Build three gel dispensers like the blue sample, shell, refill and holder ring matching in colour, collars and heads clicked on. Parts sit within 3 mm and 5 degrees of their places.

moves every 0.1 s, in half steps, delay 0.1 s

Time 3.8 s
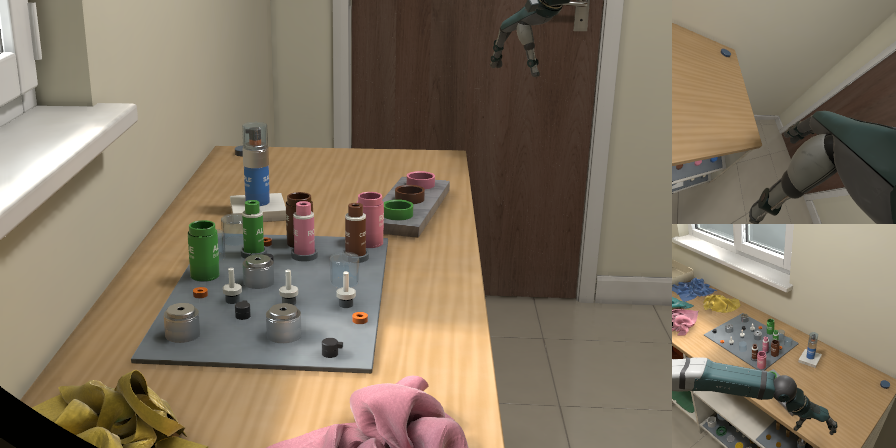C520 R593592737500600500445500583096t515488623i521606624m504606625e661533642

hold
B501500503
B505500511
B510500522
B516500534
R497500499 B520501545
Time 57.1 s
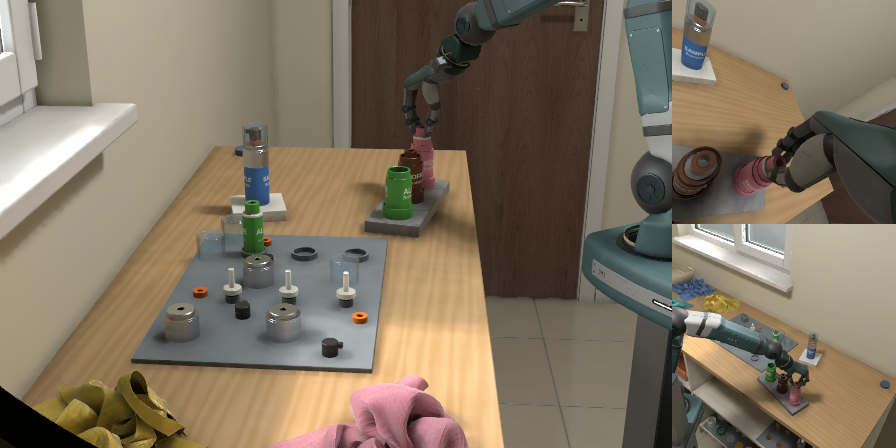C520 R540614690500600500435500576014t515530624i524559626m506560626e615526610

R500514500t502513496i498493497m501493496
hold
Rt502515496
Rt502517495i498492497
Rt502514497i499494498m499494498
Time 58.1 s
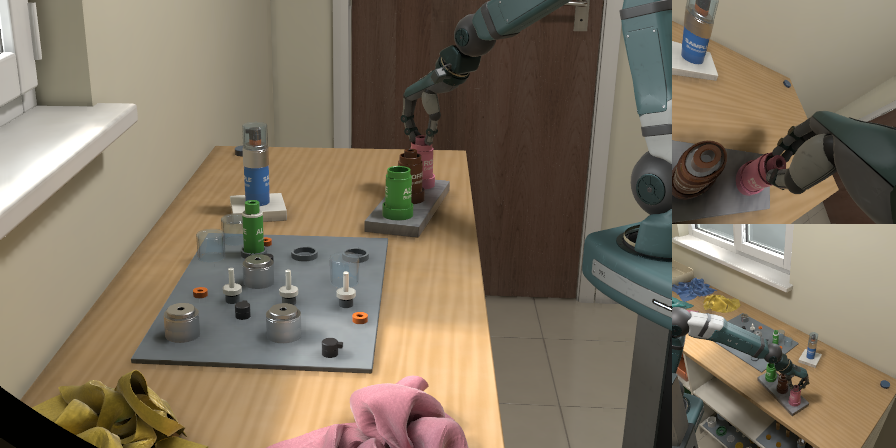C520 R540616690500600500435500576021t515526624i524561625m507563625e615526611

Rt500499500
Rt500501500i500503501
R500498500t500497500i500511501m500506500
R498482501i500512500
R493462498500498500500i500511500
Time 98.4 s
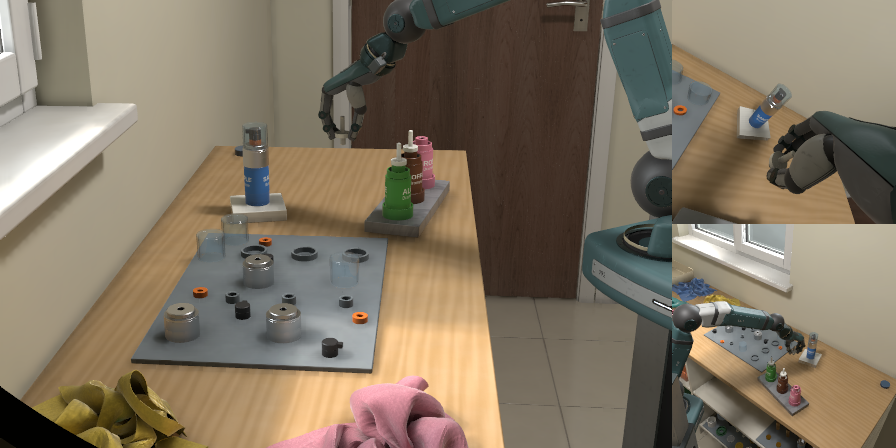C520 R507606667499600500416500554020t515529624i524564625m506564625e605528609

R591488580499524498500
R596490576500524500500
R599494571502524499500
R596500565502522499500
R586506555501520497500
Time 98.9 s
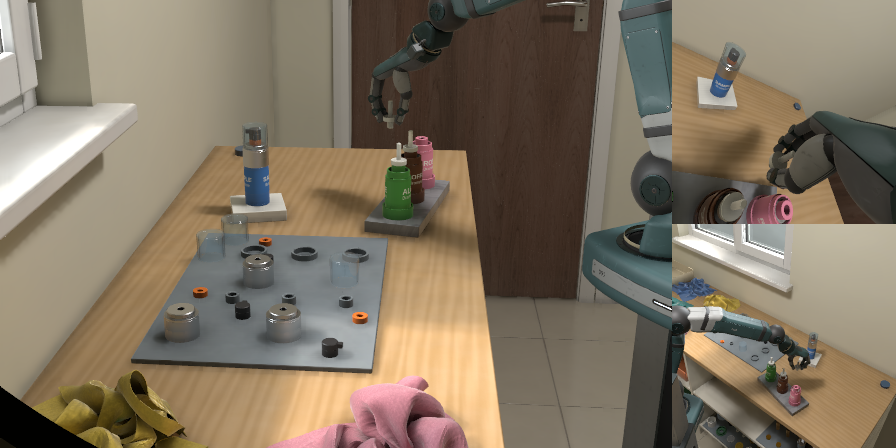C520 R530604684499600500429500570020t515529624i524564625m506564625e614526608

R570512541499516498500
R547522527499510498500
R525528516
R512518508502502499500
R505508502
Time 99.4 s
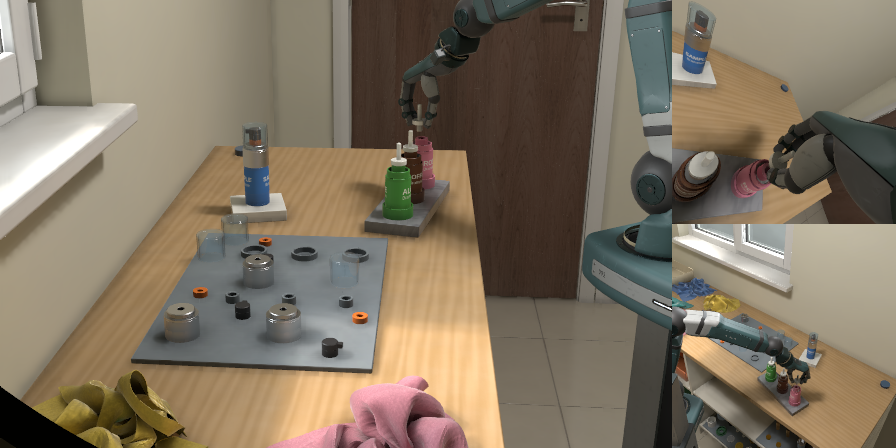C520 R540609690500600500434500576020t515529624i524564625m506564625e616526609

hold
hold
hold
R501502502
R500504500
R502506499
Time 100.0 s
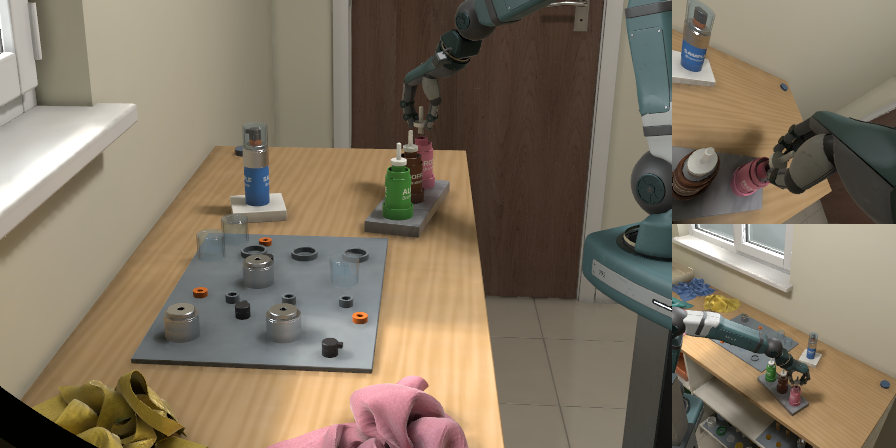C520 R541610690500600500435500576020t515529624i524564625m506564625e616526609

R502506499
R502508499
R500510500
R500512500
R500512500
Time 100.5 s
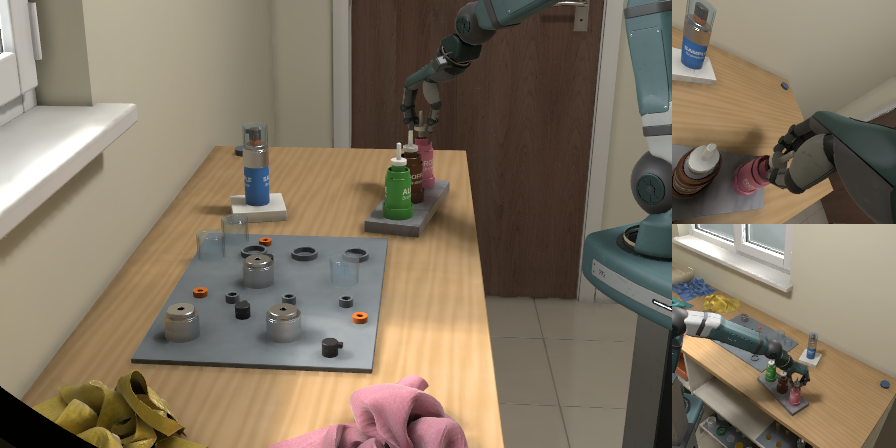C520 R541612690500600500435500576020t515529624i524564625m506564625e616526609

R500512500
R500510500
R500510500
R500508500
R500508500
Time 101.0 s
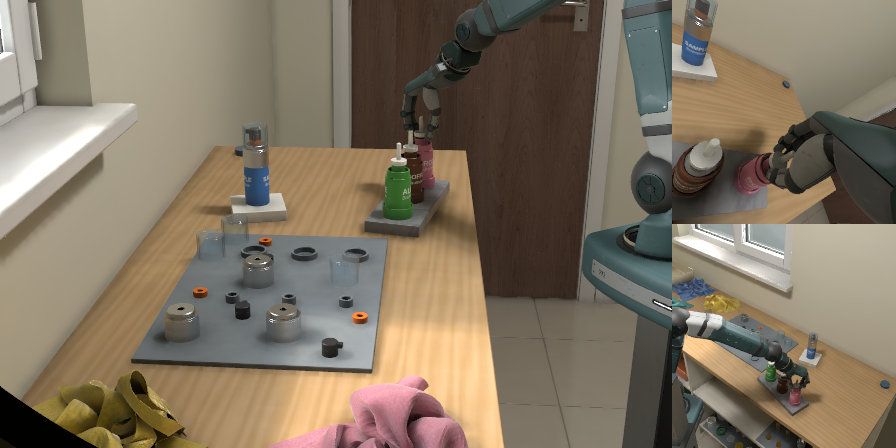C520 R541615690500600500435500576020t515529624i524564625m506564625e615526610

R500508500
hold
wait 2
Rt500506499i499497499m500497499
Rt500499500i500499500m500499500
Rt500498500i500502500m500502500
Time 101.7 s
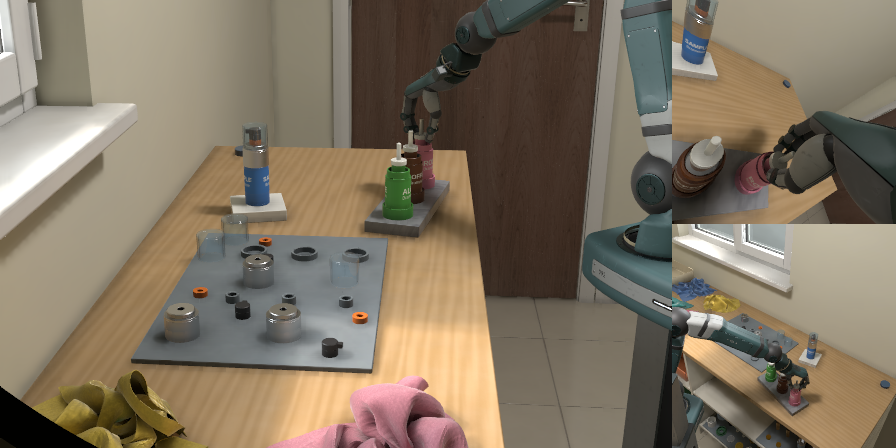C520 R541616690500600500435500576022t515527624i524565625m506564625e615526610

Rt500496500i500505500m500505500
Rt500496500i500505500m500505500
Rt500497500i500504500m500505500
Rt500499500
hold
R500488500t500489500i500511500m500511500
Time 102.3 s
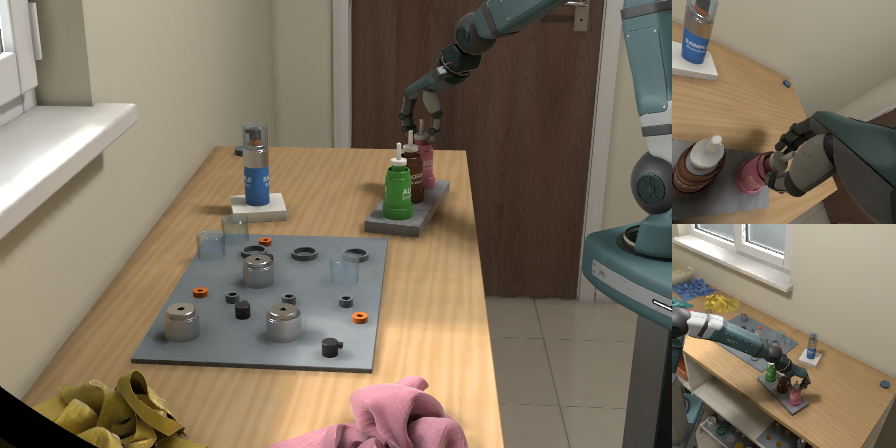C520 R541616690500600500435500576032t515523624i524570625m506571625e615526610

R500468500t500487500i500513500m500513500
R500448500
R499434498
R491438493500498500500
R475450486500494500500
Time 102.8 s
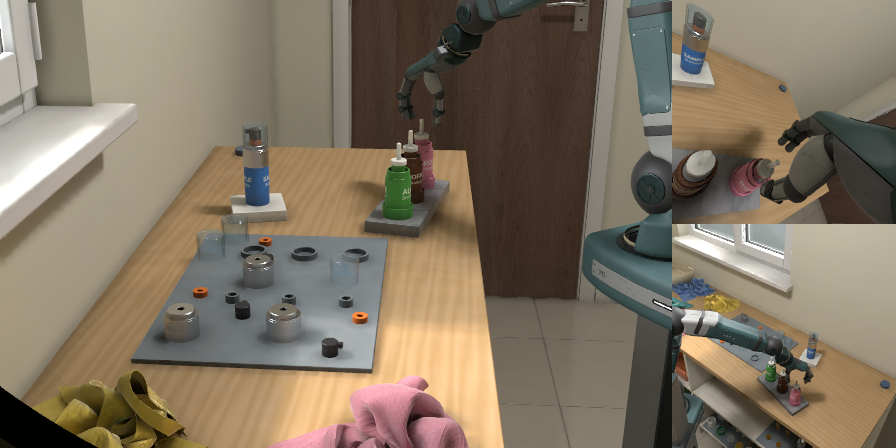C520 R540603690500600500434500575057t515511624i524583625m506583625e618525607

R453470473500488500500
R429484457500482500500
R415494443500480500500
R410500434500478500500
R410508430500478500500
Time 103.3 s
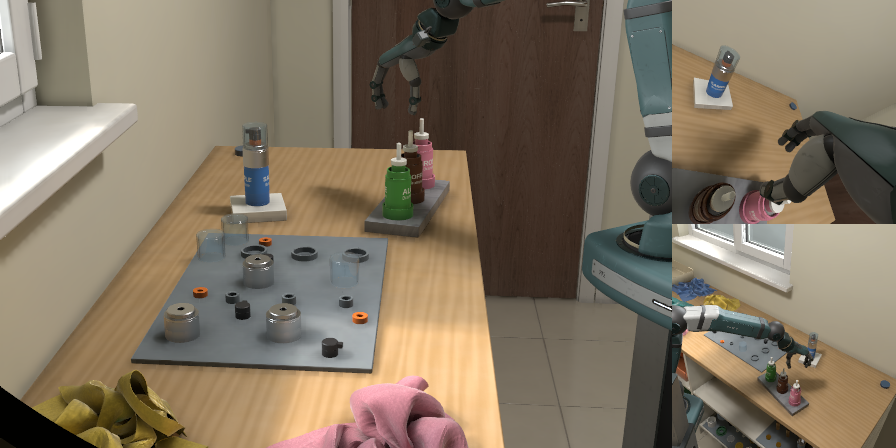C520 R524599679500600500424500565058t515510624i524583625m506583625e613526607

R413512425500476500500
R415514419500478500500
R418514416498478501500
R421516413499478503500
R426518409501478502500
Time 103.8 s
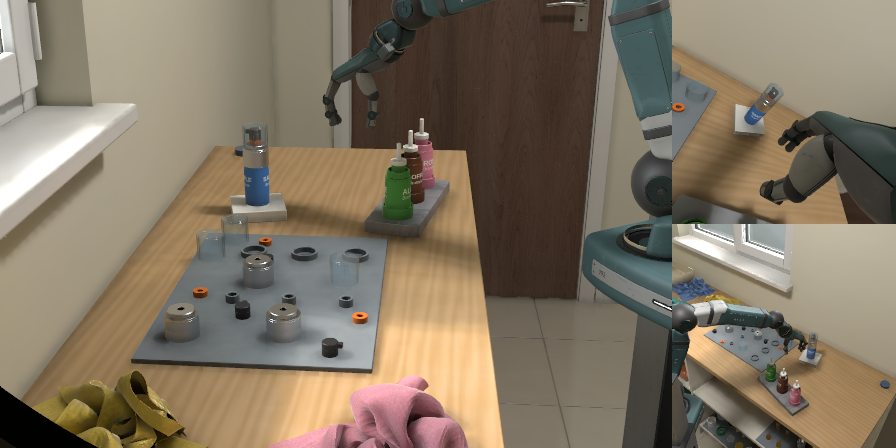C520 R503603660501600500412500548058t515510624i524583625m506583625e605528608

R431520407501478502500
R434522403498478501500
R438524402498480501500
R440522401498480501500
R445522399501480502500
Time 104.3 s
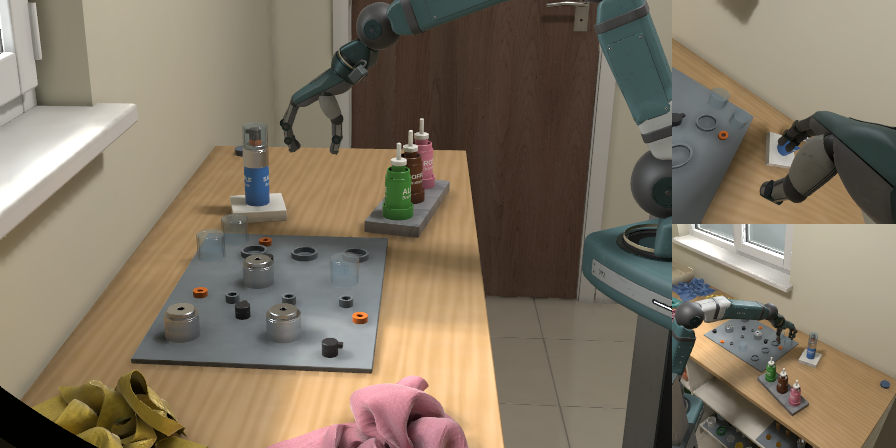C520 R487608637500600500405500531058t515510624i524583625m506583625e596531605

R449526397500480500500
R455526395500480500500
R459528394500480500500
R462528392499480503500
R467530393499480503500
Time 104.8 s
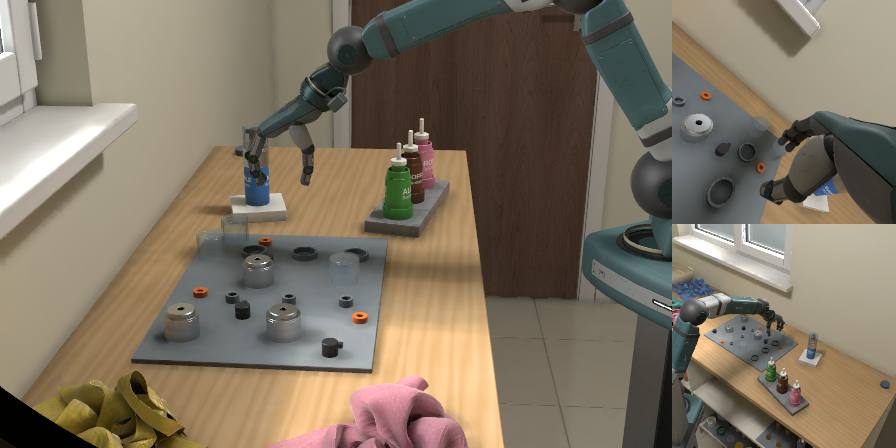C520 R476615611500600500401500513058t515510624i524583625m506583625e588534600

R472534395500482500500
R474536396500482500500
R480538405498484501500
R486536420498486501500
R491536443500490500500
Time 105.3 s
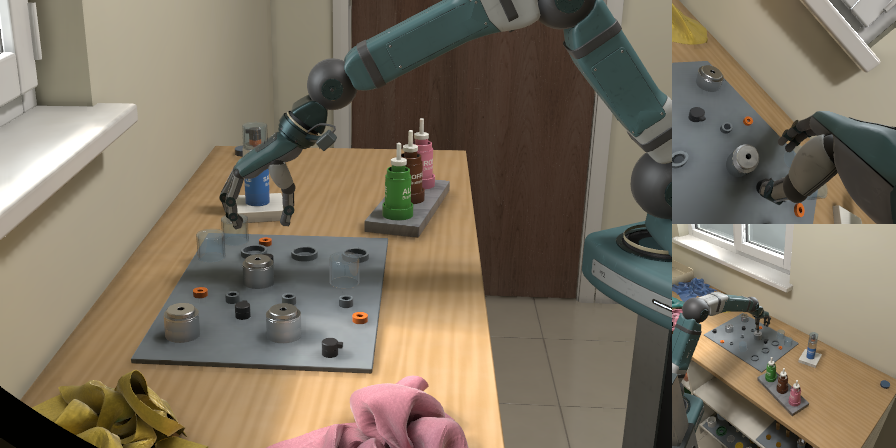C520 R470624588500600500400500498058t515510624i524583625m506583625e580538594

R496534467
R499524486
R500512494
R501504497
hold
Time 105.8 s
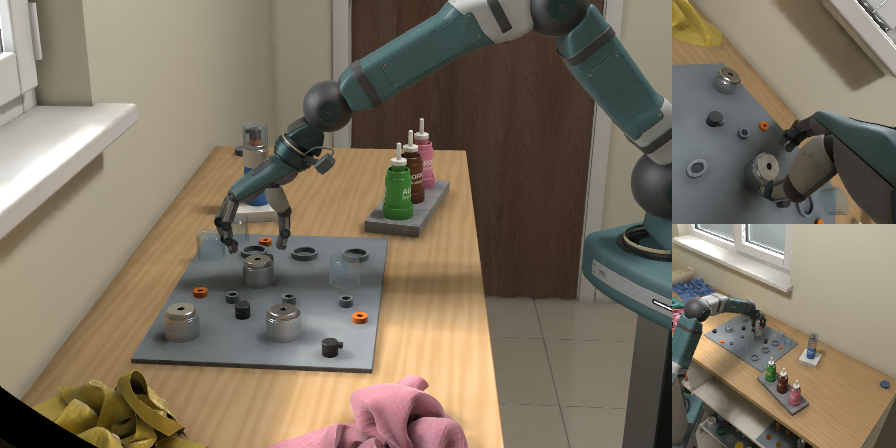C520 R469629583501600500400501495058t515510624i524583625m506583625e578540592

hold
R500520500
R500542500
R500548500
R500538500501500502500
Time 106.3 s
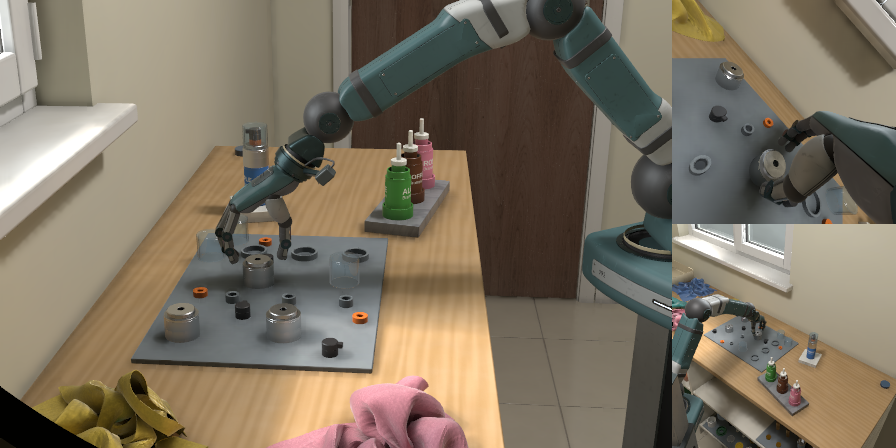C520 R469635583501600500400501496058t515510624i524583625m506583625e576542592

R500522500
R500508500
R500500500500500500500
Rt500507500i500495500m500495500
hold
Ri500495500m500495500
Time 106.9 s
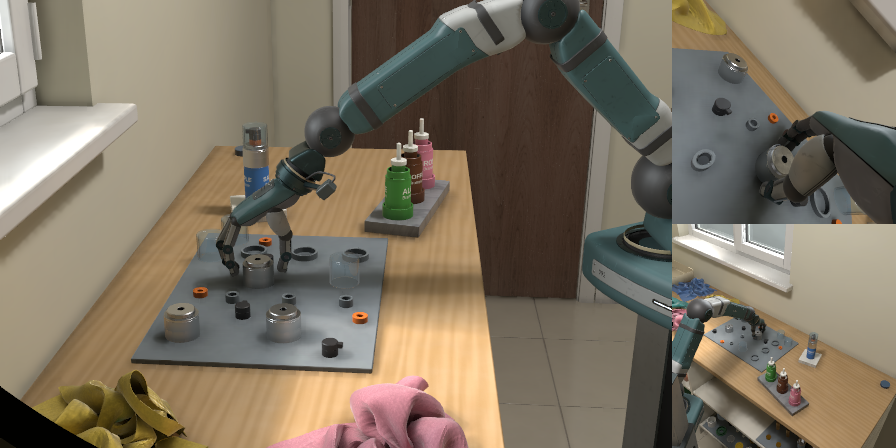C520 R469638583500600500400500495053t515513624i524581625m506581626e575543592

Rt500504500i500495500m500495500
Rt500504500i500495500m500495500
Ri500495500m500495500
Rt500499500i500501500m500498500
Rt501513498i499494499m500494498
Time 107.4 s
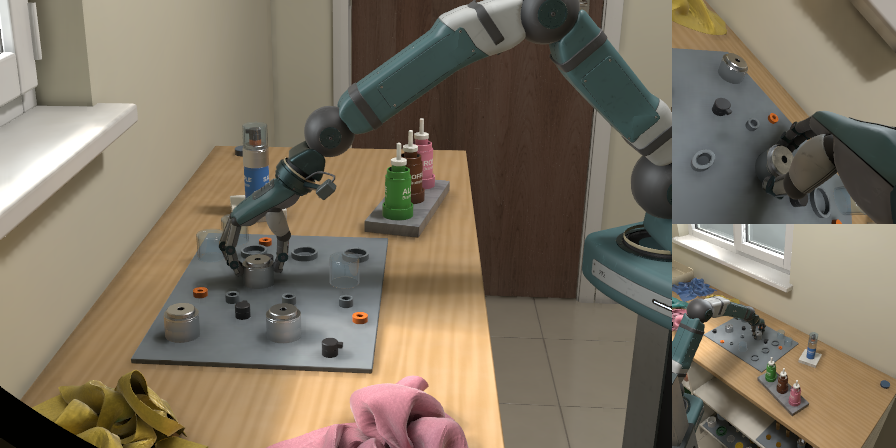C520 R469638583500600500400500495043t515517624i524575625m506575626e575543592

Rt502527494i498488498m500488496
Rt504537488i498482496m499483494
R500496500t503535489
R501480504t503536488i498480495m500481494
R503462512500502500500
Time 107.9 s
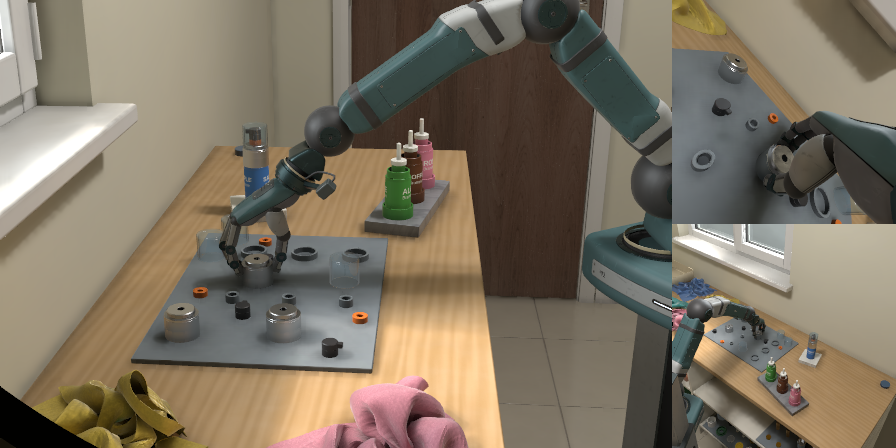C520 R469637584500600500400500495039t515520624i525575625m506574625e575542592

R509448535500506500500t503535488
R518444557500510500500
R526442578500514500500
R531446591500518500500
R536450598500518500500
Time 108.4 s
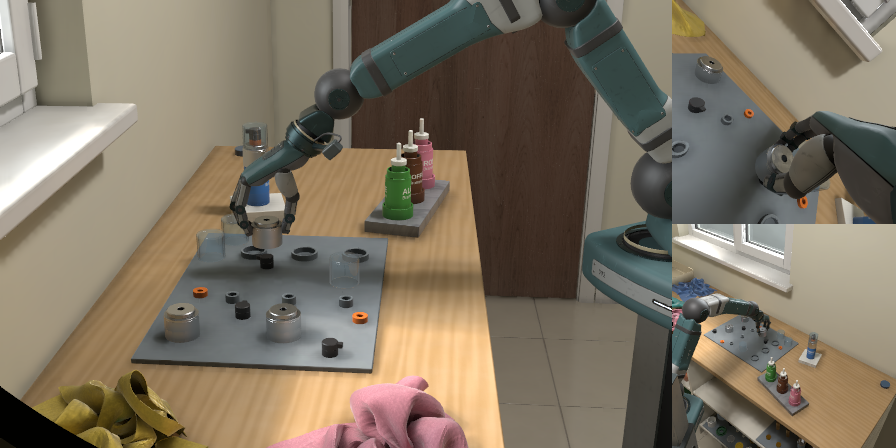C520 R474623598499600500400499505039t515520624i525574625m507574625e584536597

R540454598499518498500
R544456597499518498500
R549458597500518500500
R552462596500520500500
R557462596500520500500
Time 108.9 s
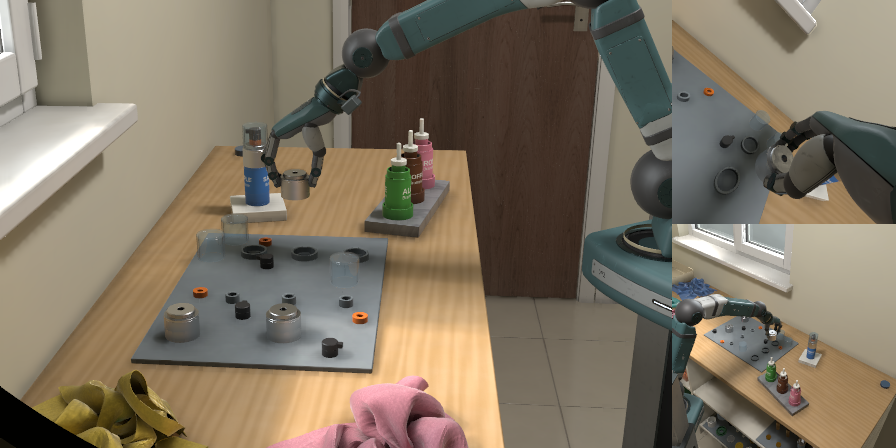C520 R486612622499600500402499522039t515520624i525574625m507574625e596530602

R561464594501520497500
R564464591501520497500
R568466587501520497500
R572466586502520499500
R576468584500522500500
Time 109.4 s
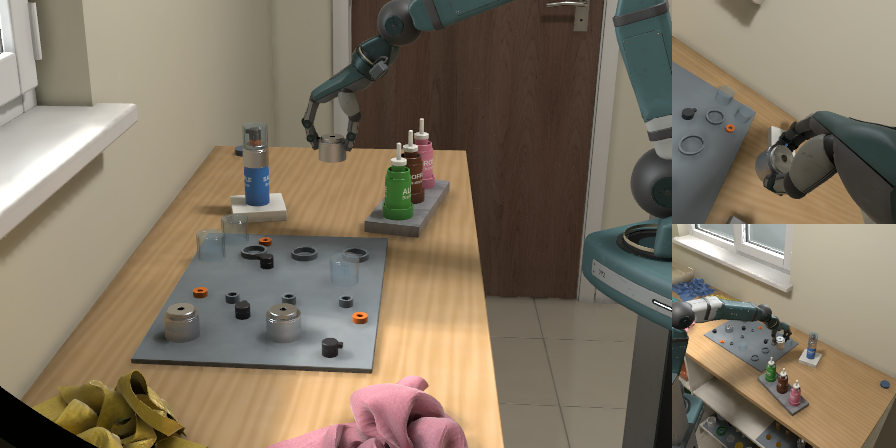C520 R502603644500600500408500539039t515520624i525574625m507574625e608526603

R579470581500522500500
R584472579500522500500
R587474575502522499500
R589480568501522497500
R582488560499520498500
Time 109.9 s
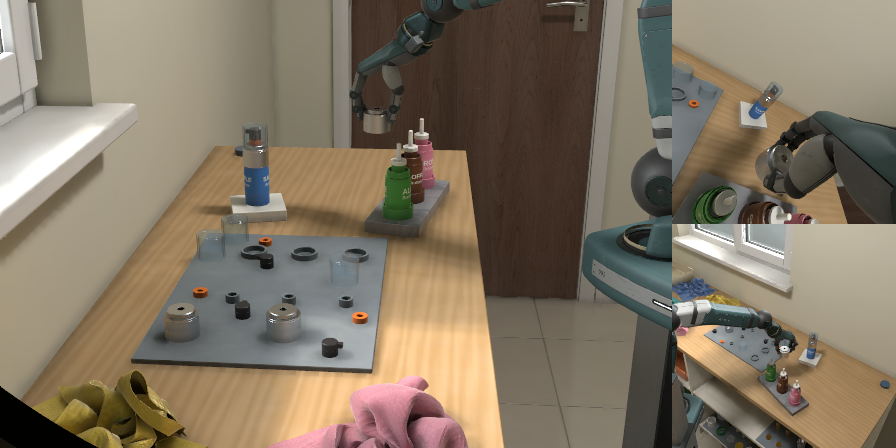C520 R522596662499600500417500556039t515520624i525574625m507574625e620524600

R570500548499518498500
R554514535502512499500
R532534522502506499500
R516548513
R505548507499502498500
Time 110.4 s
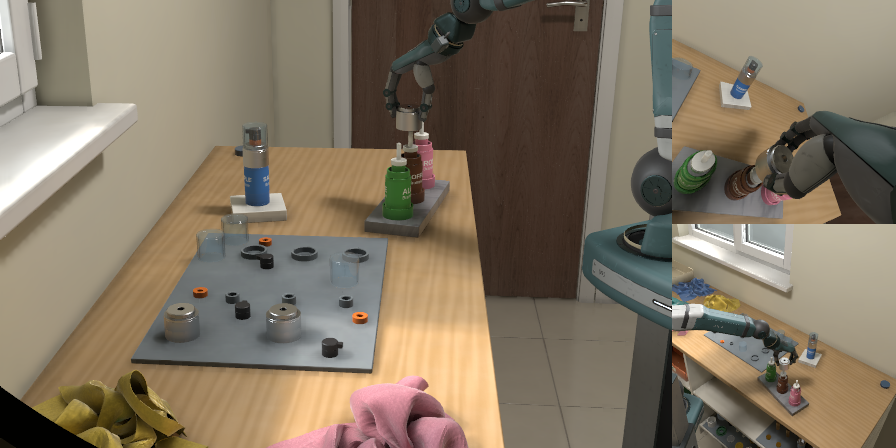C520 R534602669500600500423500564039t515520624i525574625m507574625e623524599

R503536503
R502520499
R500508500
hold
hold
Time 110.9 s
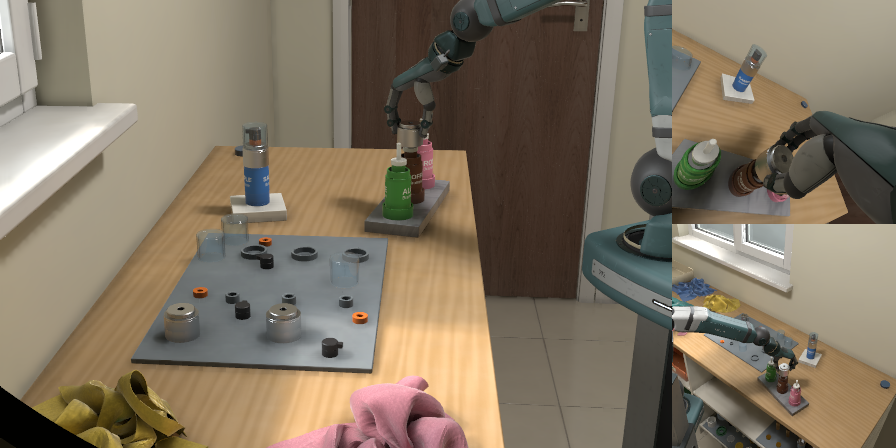C520 R534607669500600500423500564039t515520624i525574625m507574625e622524600

hold
R500502500
R500504500
R502506499
R502506499
R502508499
R500510500
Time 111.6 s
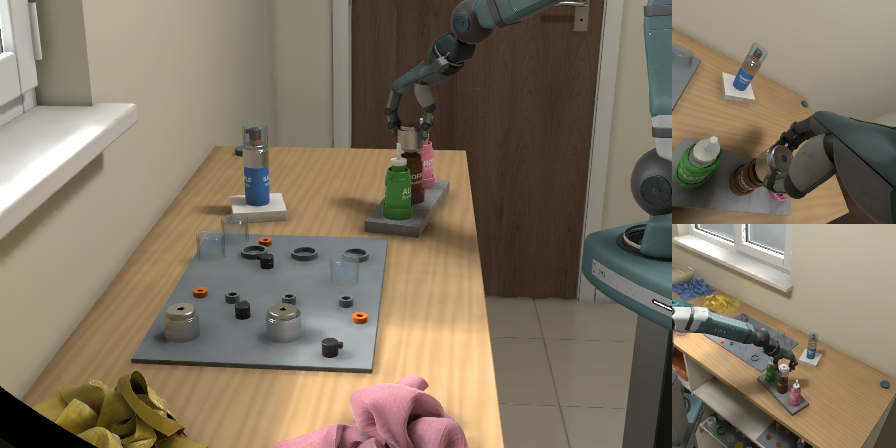C520 R534608669500600500423500564039t515520624i525574625m507574625e622524600

R500510500
R500510500
R500510500
R500510500
R500510500
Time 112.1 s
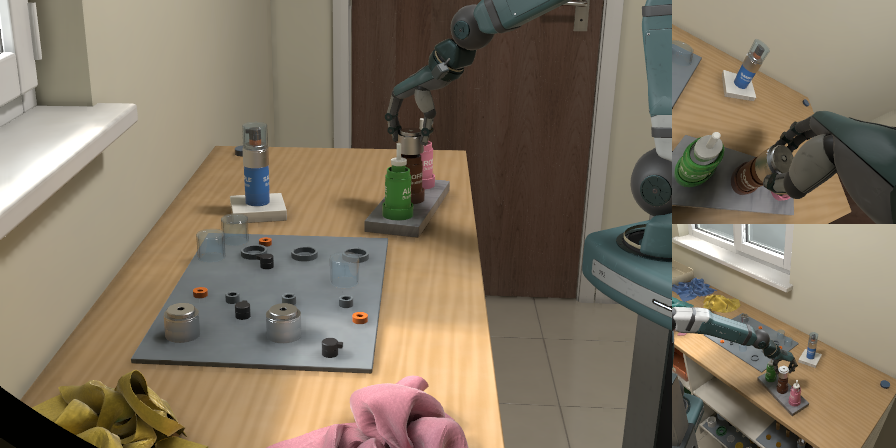C520 R534611669500600500423500564039t515520624i525574625m507574625e621524601

R500510500
R500510500
R500512500
R500512500
R500510500
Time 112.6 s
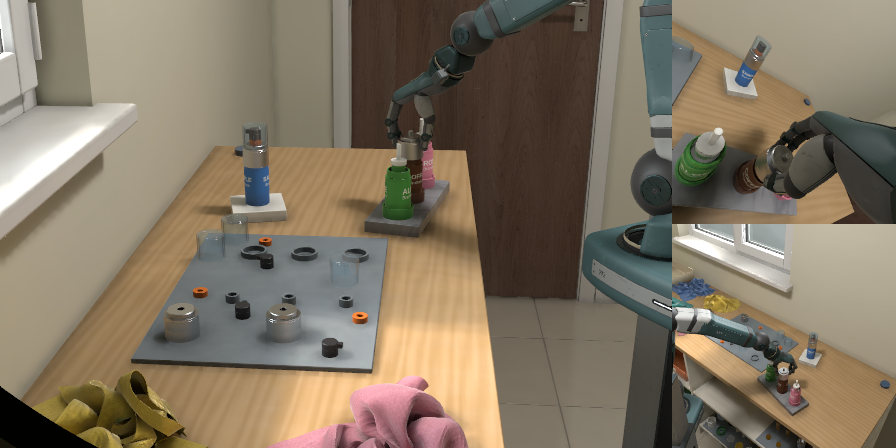C520 R534614669500600500424500564039t515520624i525574625m507574625e620524602

R500508500t504536488m499482494
R500510500
R500510500
R500512500
R500516500
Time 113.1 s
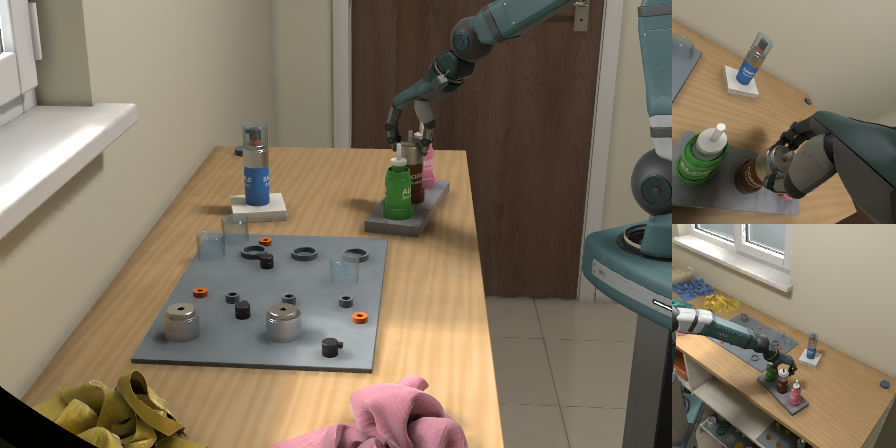C520 R534615669500600500424500564039t515520624i525574625m506574625e619524602

R500520500
R500524500
R500528500
R500530500
R501532497
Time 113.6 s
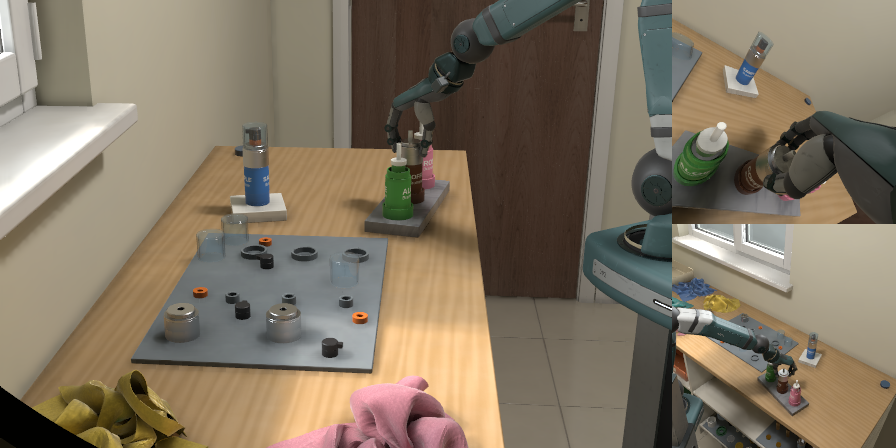C520 R534616669499600501424499564039t515519624i525574625m506573625e619525603

R498502501500500500500 B500500500
R500500500499500498500
hold
hold
hold
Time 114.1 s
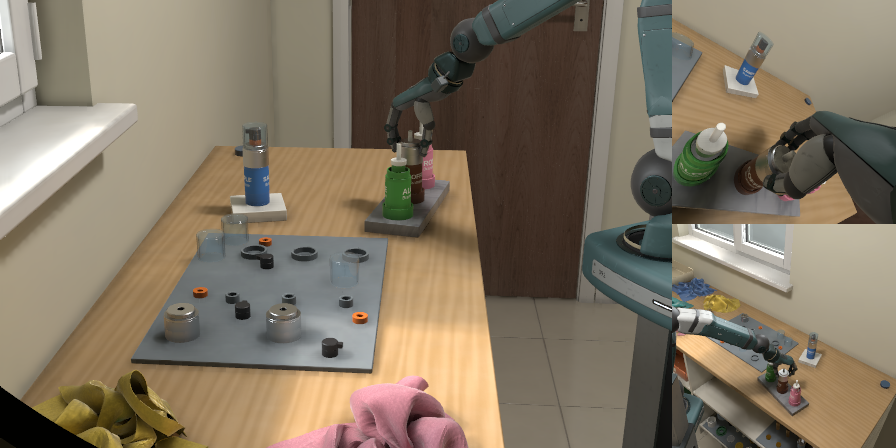C520 R534616669499600500423499564039t515519624i525574625m506573625e619525602

hold
R500500500500500500500
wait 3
Rt502531491i497484497m500485495
Rt501514497i499493499m500493498
Rt500499500i500501500m500501500
Rt500497500i500503500m500503500
Rt500496500i500505500m500505500
Rt500494500i500507500m500507500
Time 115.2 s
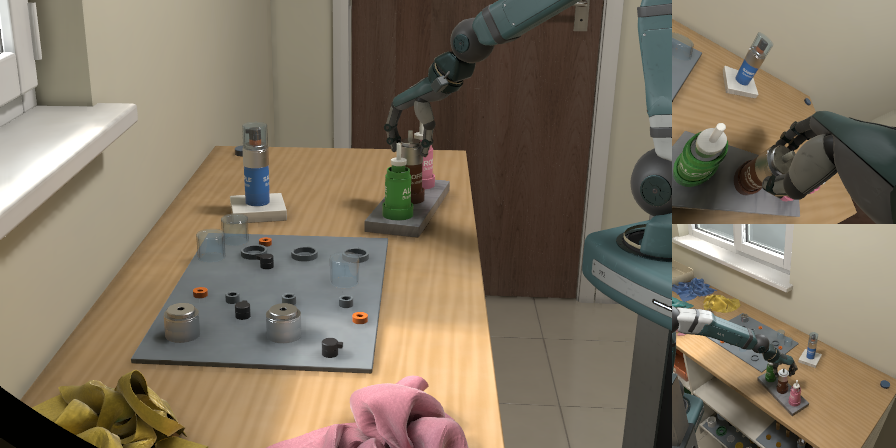C520 R534616669499600501423499564044t515516624i525576625m506576625e619525602

Rt500496500i499504500m500504500
Rt500499500i499501500
Rt500497500i499502500m500503500
R500484500t500498500
R502464499499500498500
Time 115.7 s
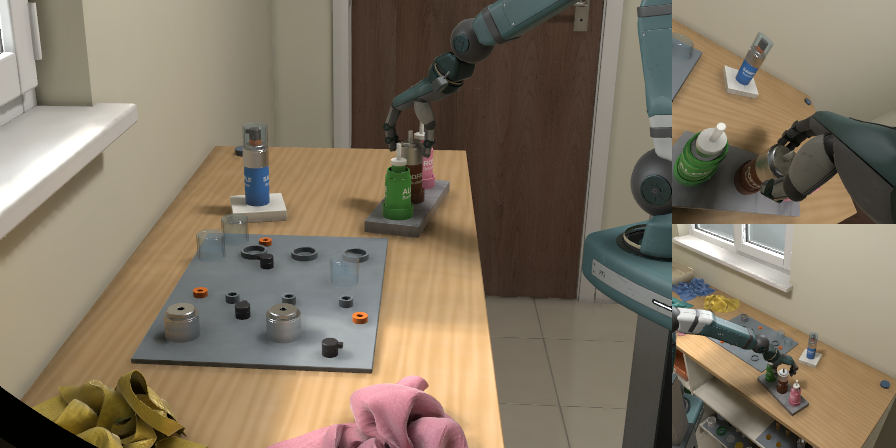C520 R534615669500600500423499564056t515511624i524582625m506582625e620524602

R501444497
R499434498
R487440490500496500500
R472456479500492500500
R451474461500486500500
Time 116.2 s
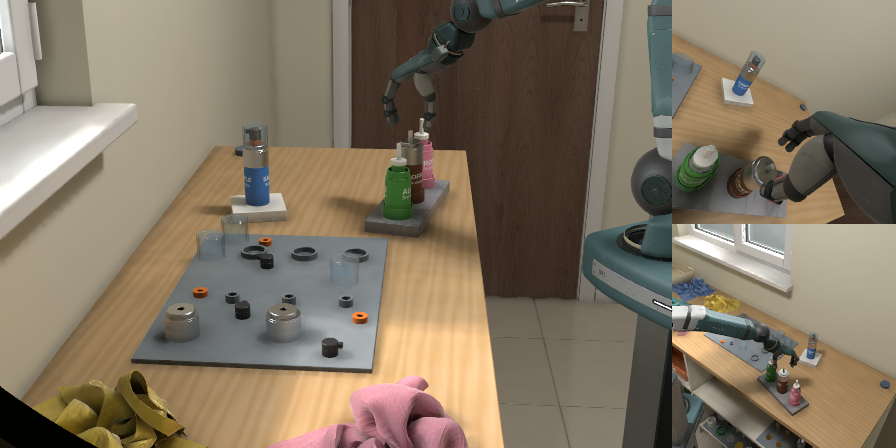C520 R532601667500600500422500562057t515510624i524583625m506583625e623524599

R431484445500480500500
R421494430500476500500
R417502421498476501500
R421508413498476501500
R423510408498476501500
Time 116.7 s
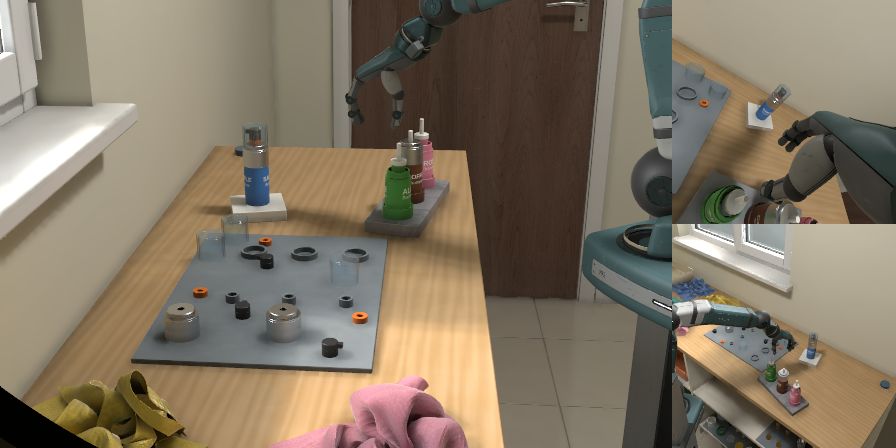C520 R513599651500600500411500546057t515510624i524583625m506583625e616525601

R429514405500476500500
R432514402501476502500
R437518398499476503500
R440518397498478501500
R446518394498478501500
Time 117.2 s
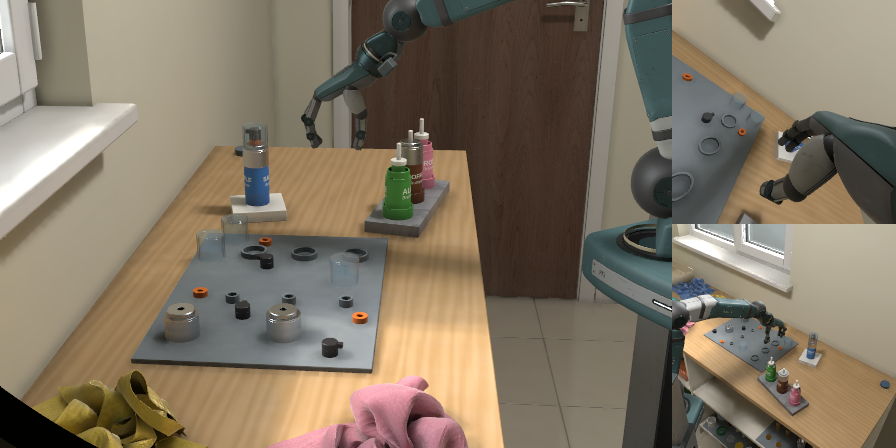C520 R497603627501600500404500526057t515510624i524583625m506583625e608526600

R449518391498476501500
R454520389501476502500
R458522388499478503500
R465522387498478501500
R469522388498478501500
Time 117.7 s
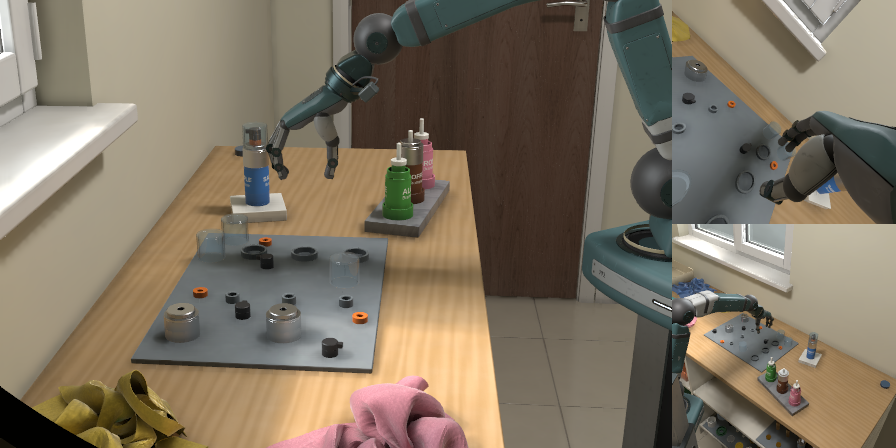C520 R486608601500600500400500507057t515510624i524583625m506583625e599529597

R475524385500478500500
R478524384498478501500
R483524384498480501500
R487526385498480501500
R492528385498480501500
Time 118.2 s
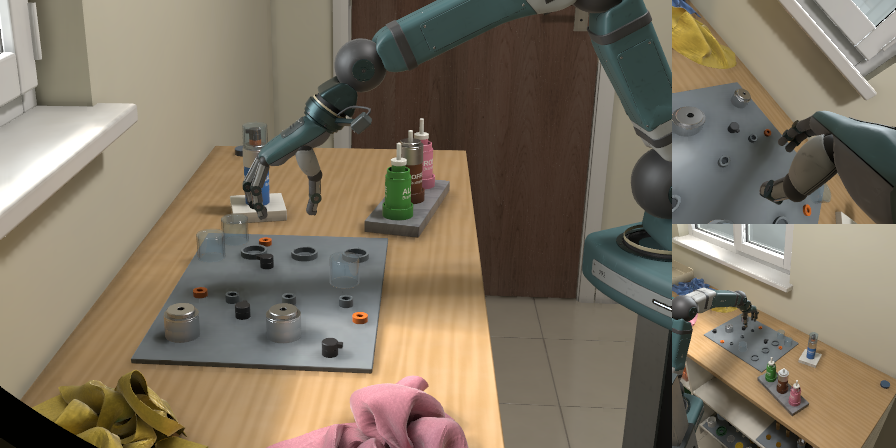C520 R481614573500600500401501488057t515510624i524583625m506583625e591532590

R496530386498480501500
R501532388500480500500
R505534393500480500500
R506536405498484501500
R508536422498488501500
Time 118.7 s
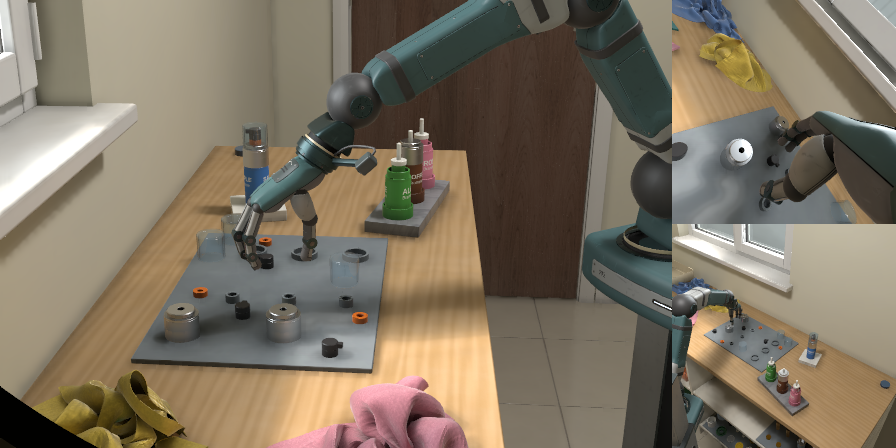C520 R480623547501600500404501471057t515510624i524583625m506583625e585537582

R507534448498492501500
R504530473
R502520489500498500500
hold
hold
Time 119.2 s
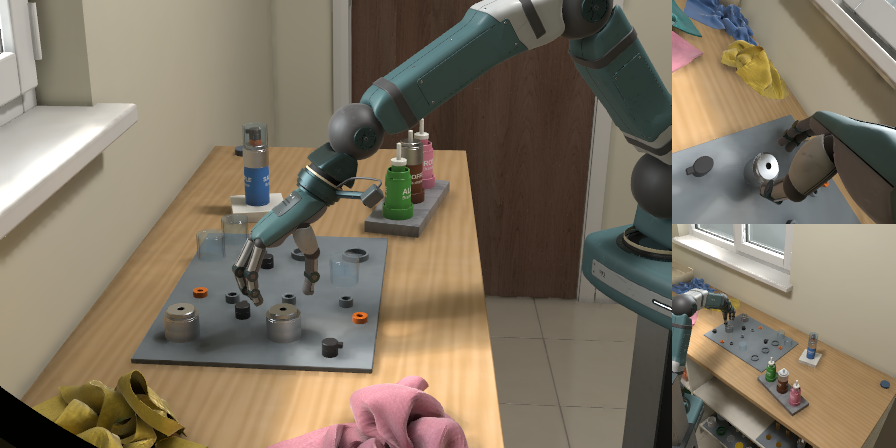C520 R481629539501600500406501467057t515510624i524583625m506583625e583539579

hold
R500522500
R499542498
R499548498
R500538500
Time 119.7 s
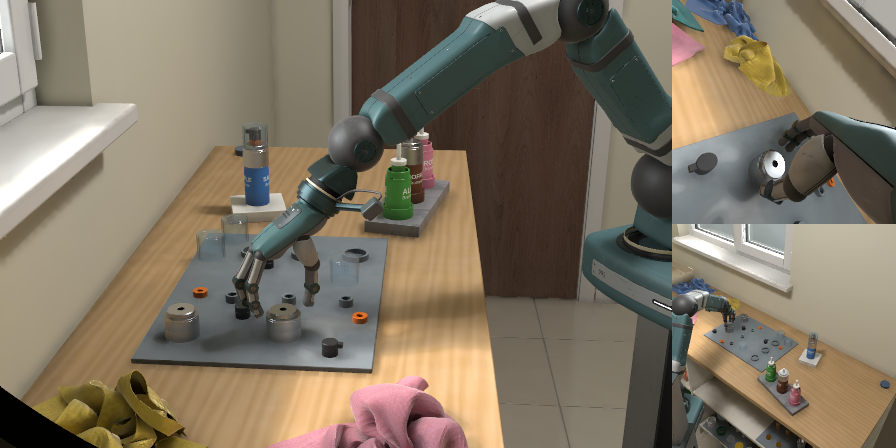C520 R481635539501600500406501467057t515510624i524583625m506583625e580541578

R501522502
hold
hold
R500500500t500506500i500495500m500495500
hold
Ri500495500m500495500
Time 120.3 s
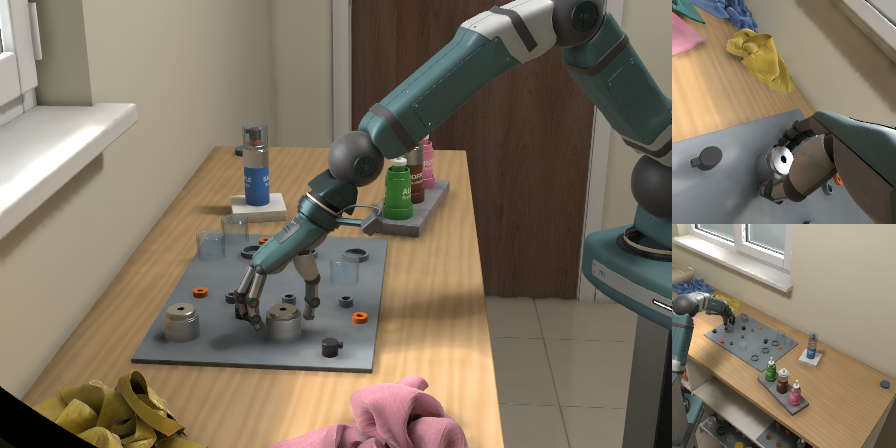C520 R481638539500600500406500467053t515513624i524581625m506581625e579541577

Rt500504500i500495500m500495500
Rt500504500i500495500m500495500
Rt500504500i500495500m500495500
Rt500499500i500501500m500495500
Rt501513498i499495499m500495499
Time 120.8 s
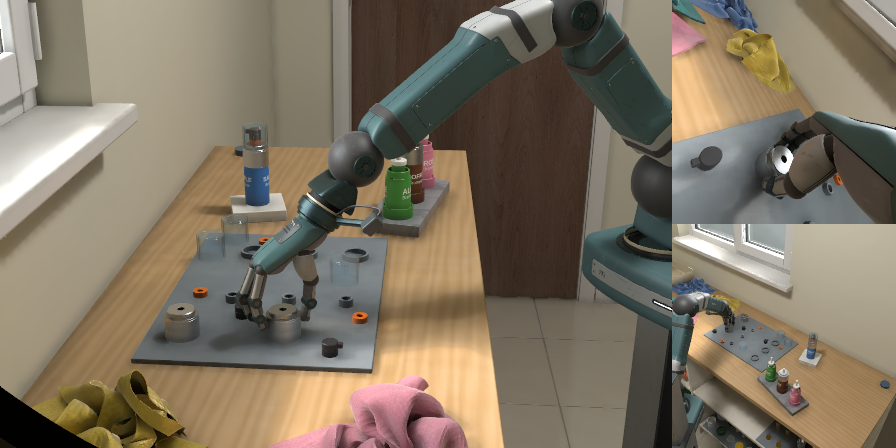C520 R481638539500600500406500467044t515516625i524575625m506574626e579541577

Rt502527494i499488498m500490497
Rt503538488i498482496m500485494
R500496500m500484494
R501480504t503536488i498480495m499481493
R500462511500502500500
R499450537500506500500
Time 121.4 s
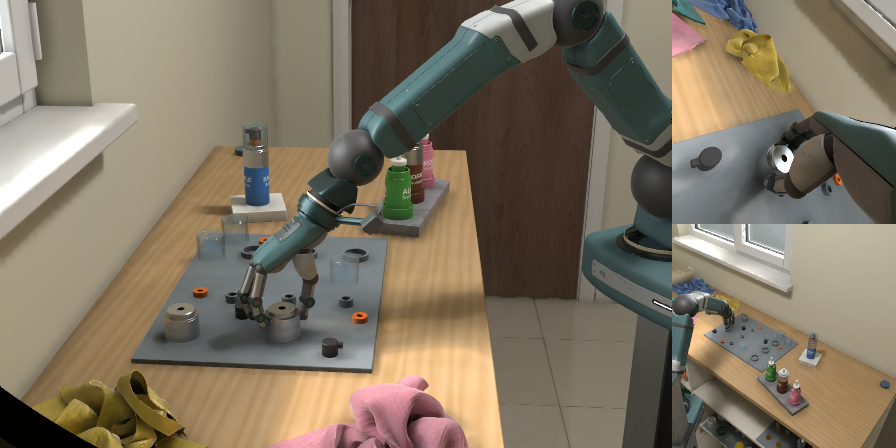C520 R481636540500600500405500467039t515520624i524574625m506574625e581540578

R499446563500510500500
R501448585500514500500
R503450595500518500500
R508454602500518500500
R511456605500518500500
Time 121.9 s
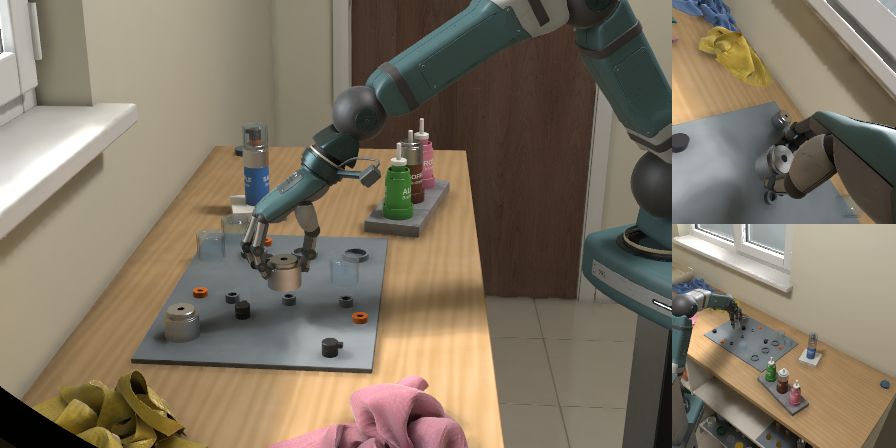C520 R482623558500600500402500479039t515520624i525574625m505574625e589534586

R516460607500520500500
R519462609500520500500
R521464610502520499500
R525464608501520497500
R531466606502520499500
